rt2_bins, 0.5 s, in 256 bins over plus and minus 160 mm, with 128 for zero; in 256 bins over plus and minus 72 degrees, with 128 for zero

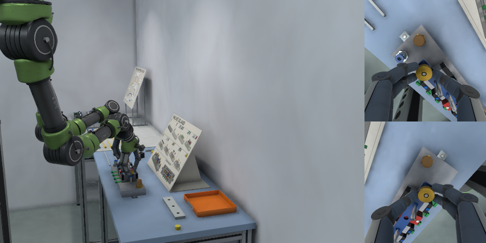R 430 188 892, 0 0 -100, -79 -62 0, 24, tips 0 -21 146, 12 21 147, -12 20 147. L 430 406 893, -1 0 -100, 70 -72 0, 24, tips 0 20 145, 12 -20 146, -12 -21 146. Base. Camera 168 -1431 1453, 29 94 -21, 96 -29 0

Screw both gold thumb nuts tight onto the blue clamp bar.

0 128 127 128 129 128 37 242 128 136 125 128 121 126 128 121 126 128 130 128 128 128 217 193 128 130 128 128 126 128 128 127 128 128 128 128
